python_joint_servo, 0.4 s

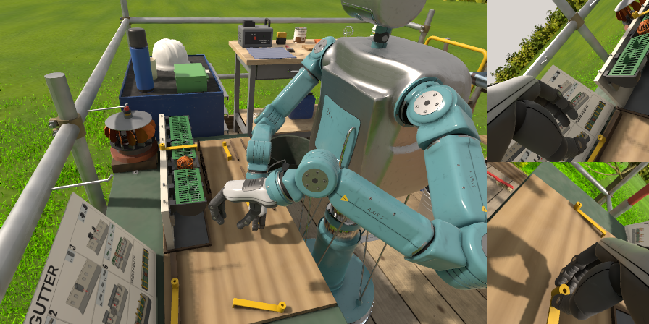R joints 45 4 -66 89 38 -70 -4, 397 95 804, -2 -11 -99, 32 94 -11, 9, tips 15 33 124, 24 57 125, 6 58 125. L joints 40 59 -26 119 58 -61 15, 519 262 1012, 23 -10 -97, -86 44 -25, 26, tips 15 -27 124, 24 -67 125, 7 -68 125. Torso joints 312. Base. Camera 618 678 1456, -23 -79 -57, -97 25 4
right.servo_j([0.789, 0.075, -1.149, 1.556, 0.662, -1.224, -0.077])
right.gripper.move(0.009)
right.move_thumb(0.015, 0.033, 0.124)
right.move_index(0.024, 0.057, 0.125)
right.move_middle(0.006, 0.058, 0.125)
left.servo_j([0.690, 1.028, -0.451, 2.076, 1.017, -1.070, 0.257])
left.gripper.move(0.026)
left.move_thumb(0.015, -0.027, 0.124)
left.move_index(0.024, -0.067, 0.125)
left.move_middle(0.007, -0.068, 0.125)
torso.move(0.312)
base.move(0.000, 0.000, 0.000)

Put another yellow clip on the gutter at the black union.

right.servo_j([0.734, 0.286, -1.019, 1.934, 0.583, -1.419, 0.212])
right.gripper.move(0.000)
right.move_thumb(0.017, 0.047, 0.120)
right.move_index(0.023, 0.052, 0.123)
right.move_middle(0.006, 0.051, 0.122)
left.servo_j([0.766, 0.935, -0.549, 1.938, 1.039, -1.072, 0.058])
left.move_thumb(0.015, -0.026, 0.124)
left.move_middle(0.007, -0.067, 0.125)
